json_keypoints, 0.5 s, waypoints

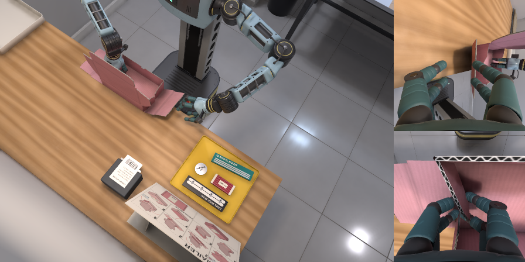R 477 -102 19, 4 -7 -100, -3 100 -7, 0, tips 17 4 127, 19 17 130, -19 7 127, -19 -7 128. L 476 297 90, 31 -66 -68, 1 -72 70, 45, tips 19 31 131, 19 -30 131, -19 -30 131, -19 31 131. Base. Camera 972 566 1215, -37 -14 -92, -57 82 10
{"right": {"points": [472.4, -93.5, 138.3, 477.1, -111.9, 19.4, 476.4, -92.0, 18.0], "thumb": [17.2, 4.1, 126.8], "index": [18.6, 17.1, 130.1], "middle": [-18.6, 6.8, 127.3], "ring": [-18.6, -7.3, 128.0]}, "left": {"points": [439.4, 376.5, 171.9, 476.3, 273.8, 112.6, 476.0, 320.0, 67.5], "thumb": [18.9, 30.6, 131.0], "index": [18.6, -30.2, 131.1], "middle": [-18.6, -30.5, 131.2], "ring": [-18.6, 30.6, 131.0]}, "base": [0.0, 0.0, 0.000]}

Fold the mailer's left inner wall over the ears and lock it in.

{"right": {"points": [471.6, -90.6, 125.7, 478.2, -111.0, 7.3, 477.8, -91.1, 5.5], "thumb": [17.7, 23.2, 112.1], "index": [18.6, 9.8, 131.4], "middle": [-18.6, -5.4, 121.2], "ring": [-18.6, 6.3, 121.2]}, "left": {"points": [446.9, 393.7, 156.8, 485.7, 293.7, 94.0, 484.9, 341.8, 50.4], "thumb": [18.9, 30.7, 131.6], "index": [18.6, -30.0, 131.2], "middle": [-18.6, -31.1, 131.3], "ring": [-18.6, 30.3, 131.6]}, "base": [0.0, 0.1, 0.000]}
